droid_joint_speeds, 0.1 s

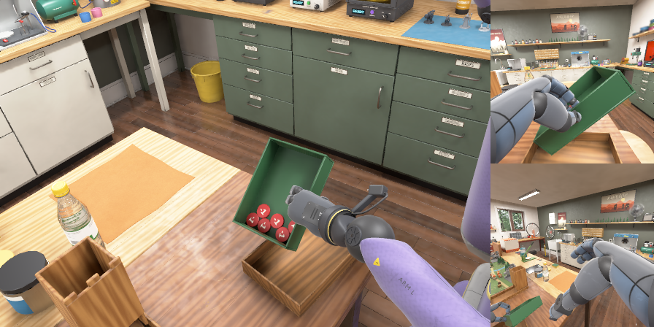R joints 67 27 -26 113 69 -74 55, 475 -64 524, 2 76 -65, 90 28 35, 83, tips 17 -11 104, 26 92 107, 7 92 107. L joints -19 60 -5 123 16 -20 81, 426 312 167, 42 -58 -70, -91 -27 -32, 0, tips 17 -33 105, 26 -47 106, 7 -47 106. Torso joints 463. Camera 124 791 711, 55 -57 -61, -77 -63 -10

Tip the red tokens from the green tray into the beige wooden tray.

[0.00, 0.00, 0.00, 0.00, 0.00, 0.00, 0.00, 0.00, 0.000, 0.000, 0.000, 0.000, 0.000, 0.000, 0.000, 0.000, 0.000, -0.57, -0.12, 0.24, 0.18, 0.17, 0.56, 0.14, 1.00, 0.000, 0.000, 0.000, 0.000, 0.000, 0.000, 0.000, 0.000, 0.000, 0.000]
